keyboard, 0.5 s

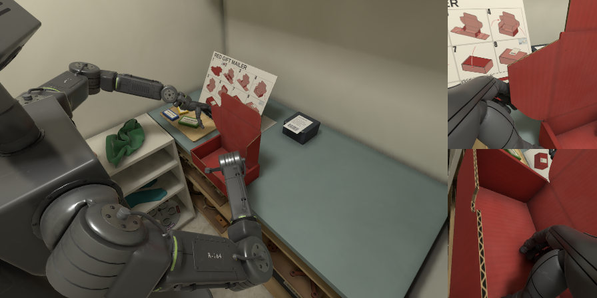R -13 693 566, 0 100 1, 6 -1 100, 62, tips 13 1 104, 18 76 105, 4 75 105, -11 76 102, -23 77 91. L -93 583 763, 40 77 -50, -78 0 -62, 62, tips 13 -2 105, 18 -76 105, 3 -77 105, -11 -77 102, -23 -78 91. Base. Camera 1488, -4 70 72, 100 6 0

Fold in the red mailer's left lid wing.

R> x1 thumb 0 1 1 middle 0 1 1 L> a20 f4 s41 i12 q1 j2
